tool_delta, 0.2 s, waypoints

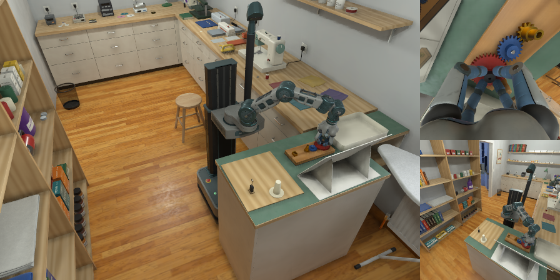R 648 1120 1331, -4 99 11, -28 -12 95, 24, tips 0 -21 157, 21 0 157, 0 22 157, -22 0 158. Base. Camera 2070, -2 63 77, 100 3 0

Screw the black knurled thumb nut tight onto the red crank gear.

R500500500500500500483t500503500i495500500m500499500r501500500 B500500500
